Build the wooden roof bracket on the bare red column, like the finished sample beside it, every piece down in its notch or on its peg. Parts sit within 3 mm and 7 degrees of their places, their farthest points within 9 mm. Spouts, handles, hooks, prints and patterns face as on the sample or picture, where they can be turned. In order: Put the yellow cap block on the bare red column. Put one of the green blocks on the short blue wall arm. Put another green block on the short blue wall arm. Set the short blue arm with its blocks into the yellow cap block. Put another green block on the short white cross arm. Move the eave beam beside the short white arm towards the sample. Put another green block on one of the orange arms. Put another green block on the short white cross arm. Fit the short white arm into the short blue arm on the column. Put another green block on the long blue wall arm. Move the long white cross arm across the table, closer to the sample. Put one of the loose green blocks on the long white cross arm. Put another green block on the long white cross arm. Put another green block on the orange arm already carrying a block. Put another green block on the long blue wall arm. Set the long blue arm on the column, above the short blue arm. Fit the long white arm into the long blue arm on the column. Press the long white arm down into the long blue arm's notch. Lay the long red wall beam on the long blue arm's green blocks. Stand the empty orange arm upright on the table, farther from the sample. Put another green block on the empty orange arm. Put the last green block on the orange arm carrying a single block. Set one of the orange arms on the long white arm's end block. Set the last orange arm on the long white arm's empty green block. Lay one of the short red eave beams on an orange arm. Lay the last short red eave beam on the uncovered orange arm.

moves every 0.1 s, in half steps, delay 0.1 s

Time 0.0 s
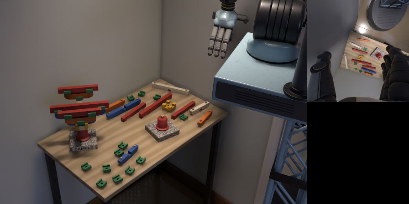C535 R586708669500600500456500410152t500408676i530590678m500590678r470590678e626541622

hold
Ri500503499r500503499
Ri500513494r500513494
Ri500520490r500520490
Ri500528482r500528482
Ri500522485r500522485
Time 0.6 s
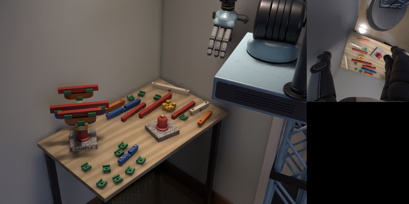C535 R586708669500600500456500410152t500408676i530609669m500590678r470609669e626541622

Ri500515489r500515489
Ri500507494r500507494
hold
Ri500501499r500501499
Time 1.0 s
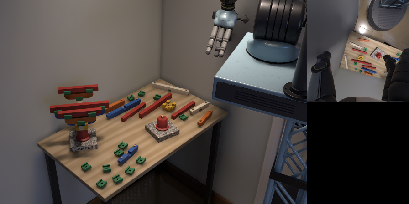C535 R586708669500600500456500410152t500407676i530622660m500590678r470622660e626541622

R493498496t500504500m500497500
R481496490t500507500m500493500
R458492480500492500500t500510500m500490500
R436488471500480500500t500511500m500490500
